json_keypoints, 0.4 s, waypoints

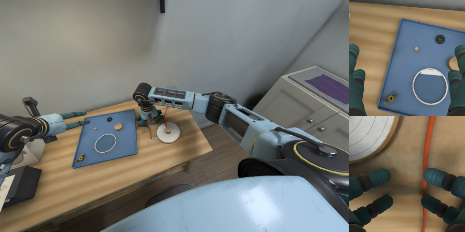R 503 -38 5, 0 0 -100, -2 100 0, 33, tips 19 -24 111, 19 25 111, -19 25 111, -19 -25 111. L 501 274 174, 64 6 -76, 9 -100 0, 112, tips 19 66 131, 19 -66 131, -19 -66 131, -19 66 131. Base. Camera 123 -26 554, 56 -22 -80, -36 -93 0
{"right": {"points": [502.8, -38.3, 125.2, 503.3, -64.7, 5.1, 502.1, -11.8, 5.2], "thumb": [18.6, -24.3, 110.5], "index": [18.6, 24.8, 110.8], "middle": [-18.6, 24.8, 110.9], "ring": [-18.6, -24.8, 111.0]}, "left": {"points": [423.5, 267.3, 265.8, 506.6, 208.7, 174.1, 494.7, 339.9, 174.2], "thumb": [18.6, 66.1, 131.1], "index": [18.6, -66.0, 131.1], "middle": [-18.6, -66.0, 131.1], "ring": [-18.6, 66.1, 131.0]}, "base": [0.0, 0.0, 0.000]}

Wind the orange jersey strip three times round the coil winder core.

{"right": {"points": [483.0, -14.0, 136.5, 483.6, -29.6, 16.6, 482.8, 1.5, 16.5], "thumb": [18.6, -15.2, 106.2], "index": [18.6, 12.9, 105.0], "middle": [-18.6, 12.9, 105.0], "ring": [-18.6, -12.6, 104.9]}, "left": {"points": [423.3, 267.7, 265.6, 506.0, 208.8, 173.8, 495.0, 340.0, 174.2], "index": [18.6, -66.2, 131.0], "middle": [-18.6, -66.2, 131.0], "ring": [-18.6, 66.2, 131.0]}}
